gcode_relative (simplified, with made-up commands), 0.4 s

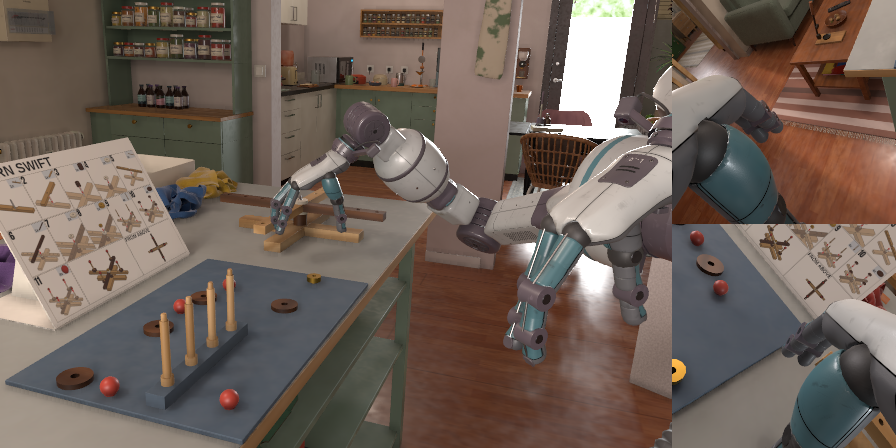R 495 -675 947, 0 -3 -100, 95 -32 1, 117, tips 22 -10 152, 34 127 154, 9 129 154. L 585 137 1090, 0 0 -100, -100 0 0, 119, tips 21 14 152, 30 -130 154, 6 -130 154. Base. Camera 1025 494 1331, -43 -86 -28, -90 44 3

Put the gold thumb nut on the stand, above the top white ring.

T1 G91 G1 X25.7 Y76.5 Z-13.2 A1.3 B0.2 C12.1 S83.9
T1 M100 (thumb) 0.1 14.2 0.2
T1 M100 (index) -0.2 -14.3 0.1
T1 M100 (middle) 0.0 -13.9 0.1
